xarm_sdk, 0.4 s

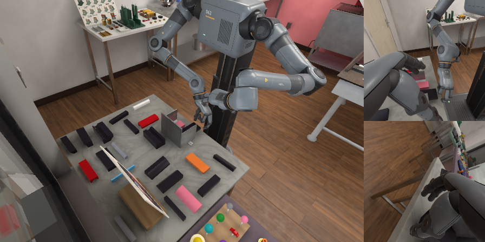R 310 130 45, 32 0 -95, -2 100 0, 64, tips 17 7 124, 27 87 125, 6 87 124, -13 40 66. L 392 276 313, -48 -16 -86, -19 98 -8, 96, tips 17 13 122, 29 -106 123, 6 -107 125, -18 -107 121. Base. Camera 996 636 854, -52 -50 -69, -73 68 6
right.set_servo_cartesian([309.5, 130.3, 45.5, -179.8, 18.4, -179.0])
right.set_gripper_position(564)
right.move_thumb(17.2, 6.6, 123.6)
right.move_index(27.2, 86.8, 124.6)
right.move_middle(5.6, 86.9, 124.3)
right.move_ring(-13.1, 40.1, 66.3)
left.set_servo_cartesian([392.0, 275.9, 313.5, -174.7, -30.2, -171.9])
left.set_gripper_position(850)
left.move_thumb(16.9, 12.7, 122.0)
left.move_index(29.1, -106.0, 123.5)
left.move_middle(5.6, -106.9, 124.6)
left.move_ring(-18.0, -107.0, 121.0)
base.move(0.0, 0.0, 0.0)

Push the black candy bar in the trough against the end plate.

right.set_servo_cartesian([306.3, 101.1, 30.8, -179.8, 18.4, -179.0])
right.set_gripper_position(561)
right.move_thumb(17.1, 6.9, 123.6)
right.move_index(26.8, 86.9, 124.6)
right.move_middle(5.6, 87.0, 124.2)
right.move_ring(-13.3, 40.0, 66.4)
left.set_servo_cartesian([392.6, 275.8, 313.3, -174.7, -30.3, -171.8])
